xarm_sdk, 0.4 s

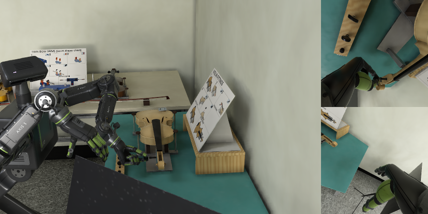R 410 -432 329, 0 0 -100, 100 0 0, 96, tips 15 -12 123, 21 106 124, 4 106 125, -13 107 122, -28 104 102. L 549 -65 109, 97 -22 -6, 6 -1 100, 0, tips 15 -38 125, 16 -54 126, 6 -45 63, -10 -43 56, -22 -42 51. Base. Camera 738 -1493 931, -8 92 -38, 100 7 -2
right.set_servo_cartesian([410.0, -432.4, 328.6, -179.9, -0.1, 90.0])
right.set_gripper_position(850)
right.move_thumb(14.9, -12.0, 123.1)
right.move_index(21.1, 105.6, 124.2)
right.move_middle(3.9, 106.3, 125.3)
right.move_ring(-12.5, 106.7, 121.6)
right.move_little(-28.1, 104.3, 102.2)
left.set_servo_cartesian([548.8, -65.1, 108.7, 93.5, 0.2, 77.4])
left.set_gripper_position(0)
left.move_thumb(14.8, -37.7, 124.7)
left.move_index(16.2, -54.2, 125.9)
left.move_middle(6.3, -45.0, 63.2)
left.move_ring(-9.8, -42.7, 55.5)
left.move_little(-21.7, -41.7, 50.6)
base.move(0.0, 0.0, 0.0)

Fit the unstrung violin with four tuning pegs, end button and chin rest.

right.set_servo_cartesian([410.1, -432.5, 328.5, -179.9, -0.1, 90.0])
left.set_servo_cartesian([554.4, -64.2, 108.4, 93.6, 0.1, 77.3])
left.move_thumb(17.4, -51.7, 120.2)
left.move_index(18.5, -40.6, 120.9)
left.move_middle(6.3, -44.9, 63.0)
left.move_ring(-10.0, -42.5, 55.6)
left.move_little(-21.1, -41.3, 51.0)
